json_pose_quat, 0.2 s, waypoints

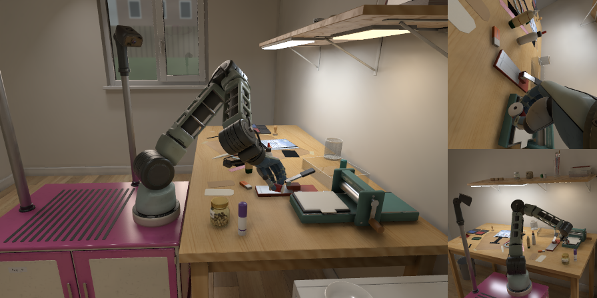R 684 -295 98, 43 -28 -86, 50 87 -3, 11, tips 12 28 104, 18 52 105, 3 51 105, -11 46 101, -23 48 92. Camera 488 -1070 469, 5 95 -30, 100 -5 0
{"arm": {"position": [0.684, -0.295, 0.098], "rotation": [0.253, 0.245, 0.932, -0.084], "gripper": 0.011, "thumb": [0.012, 0.028, 0.104], "index": [0.018, 0.052, 0.105], "middle": [0.003, 0.051, 0.105], "ring": [-0.011, 0.046, 0.101], "little": [-0.023, 0.048, 0.092]}}

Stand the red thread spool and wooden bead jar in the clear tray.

{"arm": {"position": [0.716, -0.266, 0.148], "rotation": [0.242, 0.336, 0.910, 0.005], "gripper": 0.000, "thumb": [0.014, 0.040, 0.100], "index": [0.017, 0.044, 0.102], "middle": [0.003, 0.047, 0.104], "little": [-0.023, 0.049, 0.092]}}
